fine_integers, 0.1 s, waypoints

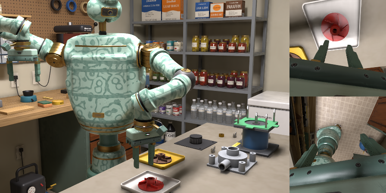R 362 -242 332, 0 0 -100, 0 -100 0, 110. L 562 307 82, -2 -1 -100, 66 -75 0, 45. Base. Camera 1573 519 493, -96 -20 -18, -20 98 0
36223,-24184,33224,-31412,6,6,11000,56193,30658,8161,29328,11082,-374,4483,0,0,0

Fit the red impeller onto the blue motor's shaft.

36247,-24172,33221,-31414,5,7,11000,57512,33876,6707,29352,11108,-391,4483,14,-7,-14
